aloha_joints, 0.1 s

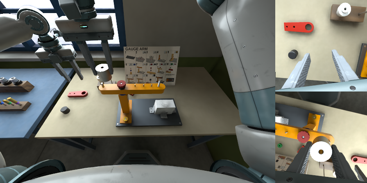R joints 119 -1 -83 95 -60 93 -86, 423 137 341, -1 -1 -100, -9 100 -1, 50. L joints 101 62 -85 115 101 -101 -110, 516 352 219, 0 0 -100, 25 -97 0, 56. Torso joints 652. Base. Head 0 50. Camera 133 4 564, 64 0 -77, 0 -100 0
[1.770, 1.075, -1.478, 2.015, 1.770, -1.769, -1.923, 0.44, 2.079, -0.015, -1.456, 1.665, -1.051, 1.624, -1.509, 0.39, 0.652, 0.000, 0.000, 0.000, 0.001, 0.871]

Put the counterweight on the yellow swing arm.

[1.770, 1.073, -1.478, 2.017, 1.770, -1.768, -1.920, 0.44, 2.063, -0.031, -1.471, 1.672, -1.074, 1.595, -1.497, 0.31, 0.653, 0.000, 0.000, 0.000, 0.000, 0.871]
